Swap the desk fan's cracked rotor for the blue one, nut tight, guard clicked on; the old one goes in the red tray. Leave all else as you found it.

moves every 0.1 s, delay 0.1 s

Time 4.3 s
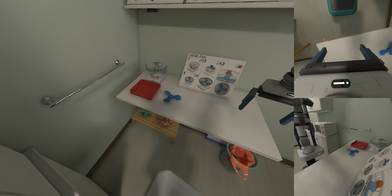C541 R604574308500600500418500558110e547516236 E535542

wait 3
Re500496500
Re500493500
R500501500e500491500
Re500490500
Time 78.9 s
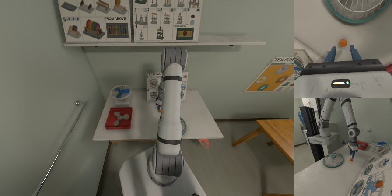C545 R530683397500600500441500419046e525545349 E476546

hold
R499500500
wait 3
R500512499
R500523498
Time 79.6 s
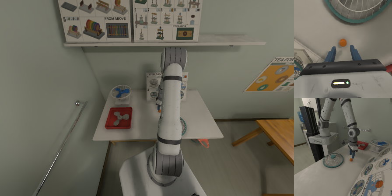C545 R529683397500600500441500419046e524546350 E476546

R500526499
R500522500
R500515499501501500500
R500509499
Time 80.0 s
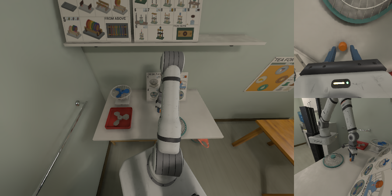C545 R529693396500600500441500419046e525552355 E476546

hold
R500501500
R500500500500500500460
R500500500500499500460
R500499500500499500460
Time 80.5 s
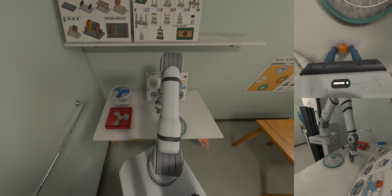C545 R529695396500600500440500420046e525553356 E476546

R500499500500500500500
R500500500500501500463
hold
hold
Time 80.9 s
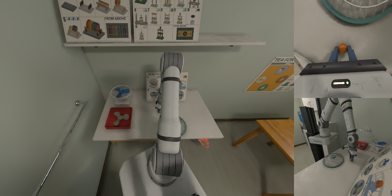C545 R529695396500600500440500420029e525553356 E476546

hold
R498485501500496500500
R494470502500491500500
R483462507500484500500
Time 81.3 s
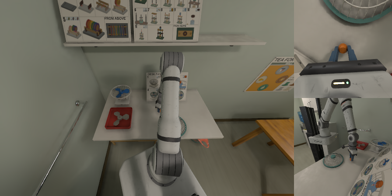C545 R528689397500600500445500416028e524549352 E476546

R471463512500478500500
R462467518500473500500
R457472519500471500500
R454477519499469500500
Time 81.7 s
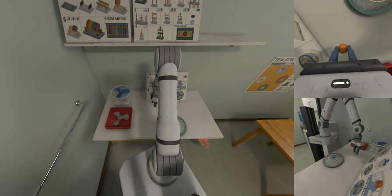C545 R514674403500600500480500402028e515543347 E476546

R453481520500467500500
R452484521500465500500
R452486520500464501500
R451487520500464501500
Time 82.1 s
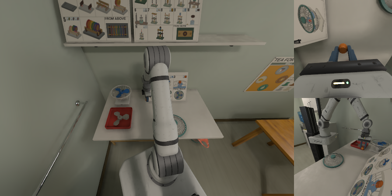C545 R493667412500600500530500405028e505544347 E476546

R451487521500464500500
R451486521500463500500
R452487521500463500500
R452487521500464501500
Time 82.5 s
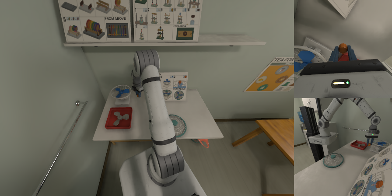C545 R473661421501600500575499434028e495549349 E476546

R451487521500465501500
R451488521500466501500
R451489521500467500500
R451491520500468500500
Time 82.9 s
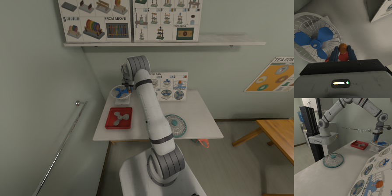C545 R452656430500600499598499479028e485558353 E476546

R452493520501470501500
R459498517501473501500
R468502514500476500500
R480507508500484500500
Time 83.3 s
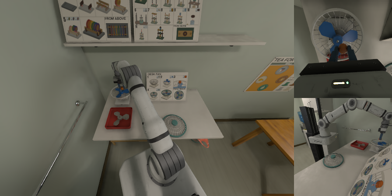C545 R435655437500600500598500519028e475572358 E476546

R491509504500492501500
R498505501
hold
hold
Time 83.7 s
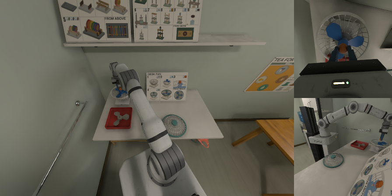C545 R432657438500600500596500526028e474576359 E476546

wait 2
R500506499
R500511499
R500512499
R500508500
